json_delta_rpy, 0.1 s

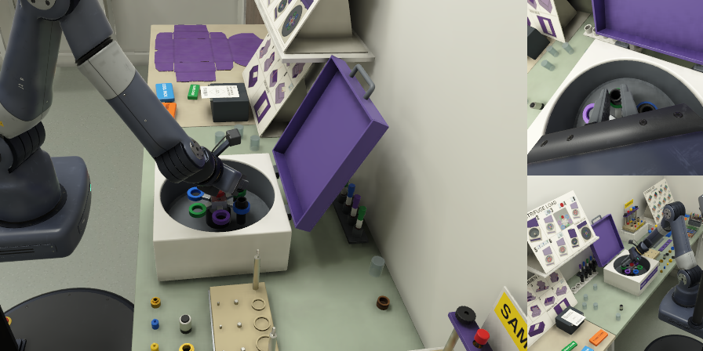R 515 -35 129, 54 51 -67, 68 -73 -1, 20. Base. Camera 400 -862 792, 16 78 -61, 99 -16 6

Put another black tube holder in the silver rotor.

{"arm": {"position": {"x": -0.2, "y": -0.1, "z": -0.3}, "grip": 0.32}}
